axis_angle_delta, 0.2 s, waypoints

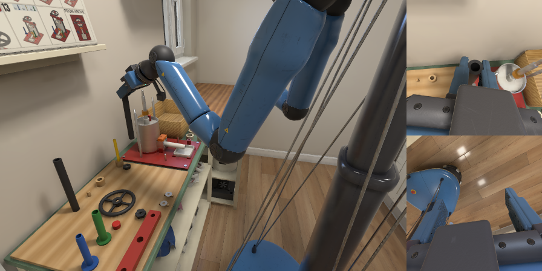R 323 -466 142, 0 0 -100, 0 -100 0, 94. L 637 148 343, 82 6 -57, 7 -100 0, 20. Base. Camera 10 621 557, 46 -75 -47, -85 -53 1

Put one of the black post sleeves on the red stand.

right position: 0.0 0.0 0.0; rotation: 0.83 -0.56 0.00 0.1
left position: 0.6 -5.4 2.7; rotation: -0.31 0.05 -0.95 0.2; gripper: 0.0
base: 0.0 0.0 0.0
